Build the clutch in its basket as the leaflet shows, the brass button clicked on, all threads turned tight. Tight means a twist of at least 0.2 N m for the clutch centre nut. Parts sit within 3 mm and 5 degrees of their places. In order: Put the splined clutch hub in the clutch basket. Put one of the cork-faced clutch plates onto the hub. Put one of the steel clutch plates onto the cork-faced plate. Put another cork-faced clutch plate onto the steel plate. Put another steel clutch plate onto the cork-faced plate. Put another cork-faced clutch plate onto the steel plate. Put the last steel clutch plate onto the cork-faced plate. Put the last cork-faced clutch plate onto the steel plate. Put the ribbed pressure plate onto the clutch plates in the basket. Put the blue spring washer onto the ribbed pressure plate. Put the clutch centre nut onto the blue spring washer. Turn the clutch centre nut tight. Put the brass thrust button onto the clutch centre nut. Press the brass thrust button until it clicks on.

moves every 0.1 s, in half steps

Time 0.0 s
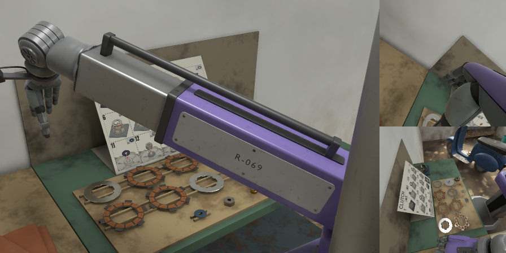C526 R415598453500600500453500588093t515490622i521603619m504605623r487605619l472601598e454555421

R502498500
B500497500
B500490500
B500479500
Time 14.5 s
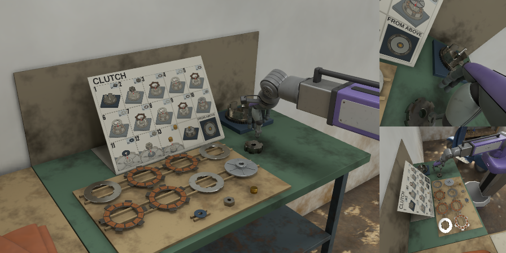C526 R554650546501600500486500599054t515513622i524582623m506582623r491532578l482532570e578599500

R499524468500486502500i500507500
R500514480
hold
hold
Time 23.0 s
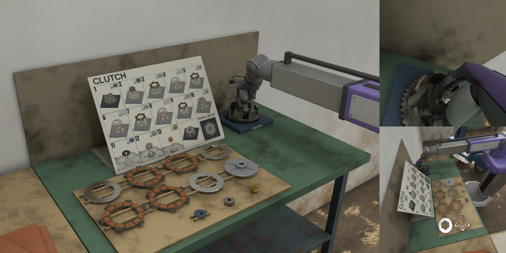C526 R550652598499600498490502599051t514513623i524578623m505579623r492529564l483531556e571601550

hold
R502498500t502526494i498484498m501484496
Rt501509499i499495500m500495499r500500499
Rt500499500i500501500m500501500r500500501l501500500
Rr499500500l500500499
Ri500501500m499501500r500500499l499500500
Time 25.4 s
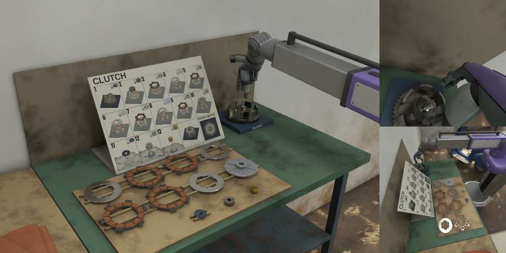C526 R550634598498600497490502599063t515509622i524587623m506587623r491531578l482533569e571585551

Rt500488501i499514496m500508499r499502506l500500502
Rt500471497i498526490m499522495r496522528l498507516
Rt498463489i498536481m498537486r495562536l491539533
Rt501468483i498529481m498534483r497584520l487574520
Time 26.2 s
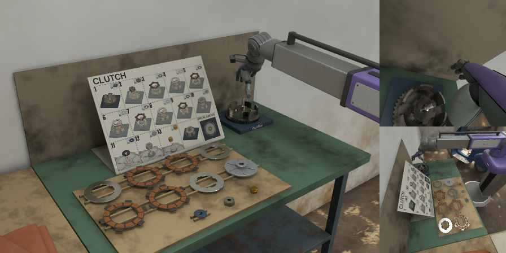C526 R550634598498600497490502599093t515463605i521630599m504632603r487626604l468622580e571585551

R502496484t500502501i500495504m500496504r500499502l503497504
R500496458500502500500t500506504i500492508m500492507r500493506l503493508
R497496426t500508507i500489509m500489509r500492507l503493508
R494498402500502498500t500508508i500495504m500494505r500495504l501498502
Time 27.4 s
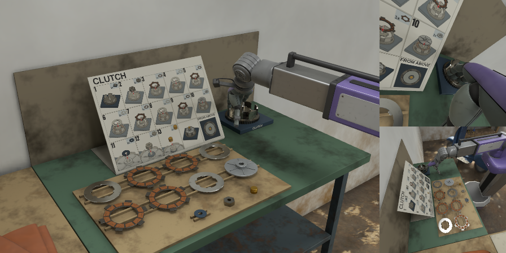C526 R534638547500600499498501600093t515478617i521616611m504619614r488620611l471614588e559588505

R410526424500506500500m500500501
R408526427500506500500t500497498i500502499
R406526425500506500500
R408528425500506500500
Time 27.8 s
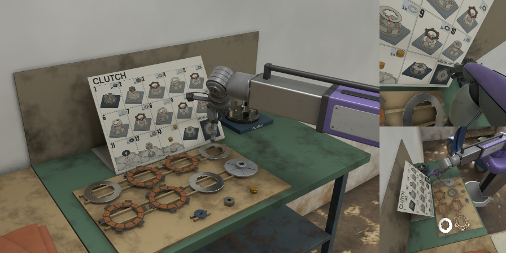C526 R516643532500600499502501600093t515476615i521617610m504620615r488620611l471614589e542593493

R410526426500504500500
R413526428498504502500
R421526433498504502500
R436528440
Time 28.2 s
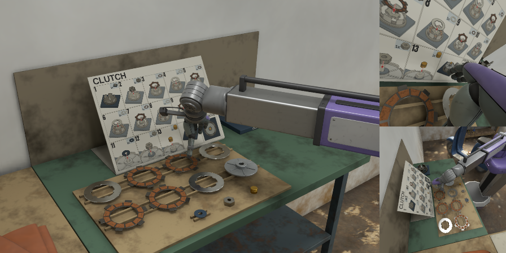C526 R499649519500600499506501600093t515476615i521618610m504620615r488620611l471614589e526597482

R453526448500502500500
R468524457
R481516470
R492508485
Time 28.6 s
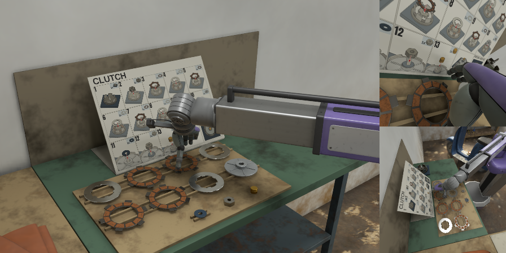C526 R493654512500600499506501600093t515476615i521618610m504620615r488620611l471614589e518602475

hold
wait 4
R502496502
hold
hold
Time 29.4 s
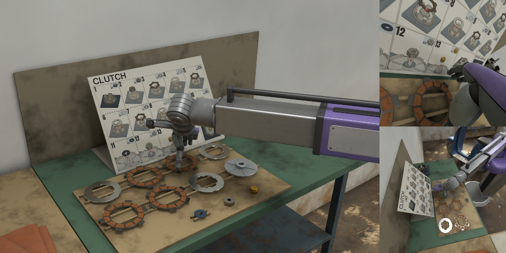C526 R492654512500600499506501600093t515476615i521618610m504620615r488620611l471614589e518602474

hold
R502506500
R502516500
R502522500
R502522500
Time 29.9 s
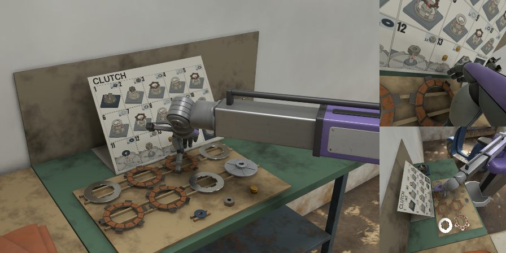C526 R492656512500600499506501600093t515476615i521618610m504620615r488620611l471614589e518604474

R502520500
R502518500
R502512500
hold
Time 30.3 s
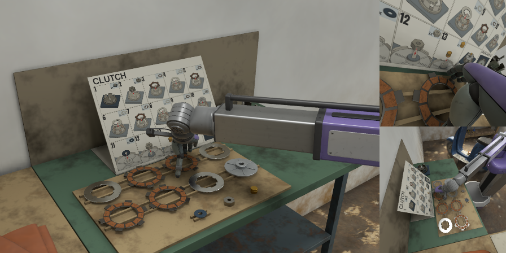C526 R492660512500600499506501600093t515476615i521618610m504620615r488620611l471614589e518608474

hold
hold
Rt500504502i500496503m500495503r500495503l500496503
Rt500506502i500495504m500493504r500493504l500495504
Rt500505502i500494504m500493504r500494504l500496504
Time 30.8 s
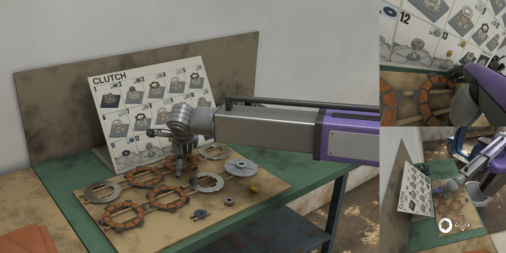C526 R492660512500600499506501600093t515479616i521615613m504615617r488615613l471611591e518608474

Rt500503501i500494504m500494503r500495503l500496504
Rt500501501i500498501m500499500r500495503l500494504
Rt500503501i500497501m500498500r500495503
Rt500507502i500497500m500497500
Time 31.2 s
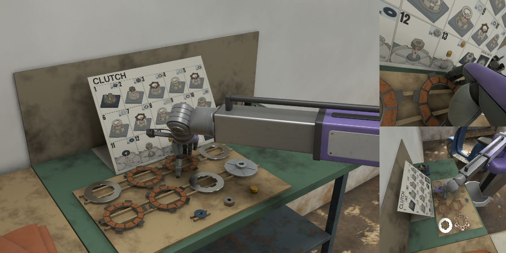C526 R492660512500600499506501600093t515481617i521610616m504614618r488609617l471604596e518608474

Rt500506502l500499501
Rt500507502i500496502m500494503r500497501l500498502
Rm500493503
Rm500492503
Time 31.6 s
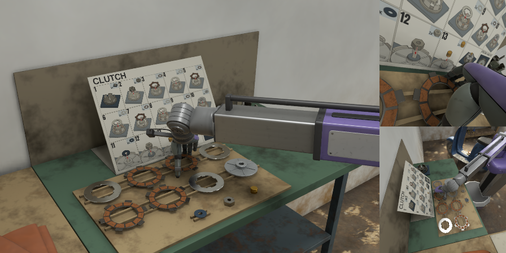C526 R492660511500600499506501600093t516484619i521605617m504615618r488606619l471602598e518608474

Rt499506501i500498501m500490503r500498501l500498501
Rt498505501
Ri501502499m501491503r499503499l499502499
Rt498504501r499502499l498503498
Rt499504501i502502499r498502499
Rr499502499l499502499
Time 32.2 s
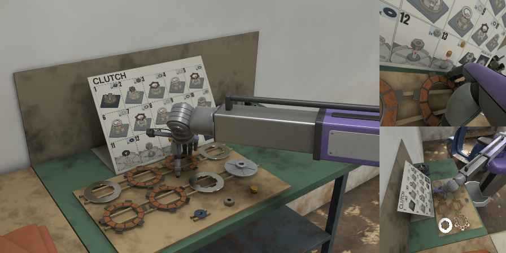C526 R492660512500600499506501600093t516484619i523607617m504615619r486608618l469604597e518608474

Ri501502499r500503499
Rr500503499
Ri500502499l500501499
Ri500502499r500502499
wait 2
R502482500i500509495r500507496l499505496
R502464500
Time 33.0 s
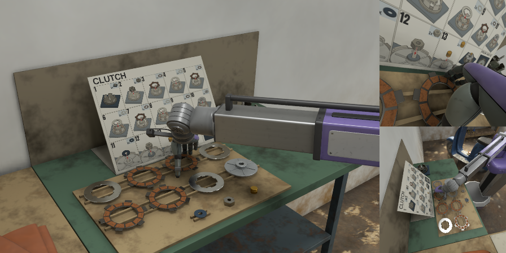C526 R492660512500600499506501600093t516484619i523612614m504614619r486614616l469606595e518607474

R502446500i500508495r500507495
R504446500t501505501i501508494m500492502r499508495
R504462500t503505501i501508494
R502482500t504505502i501509494m500493502r499504497
